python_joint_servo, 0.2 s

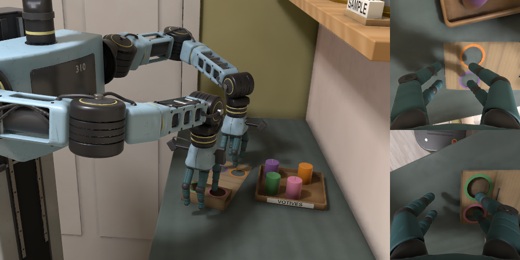R joints 89 -9 -99 76 92 -80 -10, 395 135 47, 0 2 -100, -8 100 2, 70, tips 19 -43 131, 19 43 131, -19 43 131, -19 -43 131. L joints 64 89 -76 119 -97 79 -56, 374 385 32, 0 0 -100, 7 -100 0, 46, tips 19 31 131, 19 -31 131, -19 -31 131, -19 31 131. Torso joints 653. Base. Camera 785 -687 593, -41 82 -39, 89 46 3
right.servo_j([1.561, -0.152, -1.728, 1.324, 1.604, -1.400, -0.172])
right.gripper.move(0.070)
right.move_thumb(0.019, -0.043, 0.131)
right.move_index(0.019, 0.043, 0.131)
right.move_middle(-0.019, 0.043, 0.131)
right.move_ring(-0.019, -0.043, 0.131)
left.servo_j([1.117, 1.561, -1.334, 2.082, -1.685, 1.382, -0.969])
left.gripper.move(0.046)
left.move_thumb(0.019, 0.031, 0.131)
left.move_index(0.019, -0.031, 0.131)
left.move_middle(-0.019, -0.031, 0.131)
left.move_ring(-0.019, 0.031, 0.131)
torso.move(0.653)
base.move(0.000, 0.000, 0.000)

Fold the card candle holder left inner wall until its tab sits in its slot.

right.servo_j([1.523, -0.147, -1.760, 1.325, 1.573, -1.366, -0.171])
left.servo_j([1.101, 1.552, -1.346, 2.072, -1.699, 1.358, -0.959])
left.move_index(0.019, -0.032, 0.131)
left.move_middle(-0.019, -0.032, 0.131)
left.move_ring(-0.019, 0.032, 0.131)
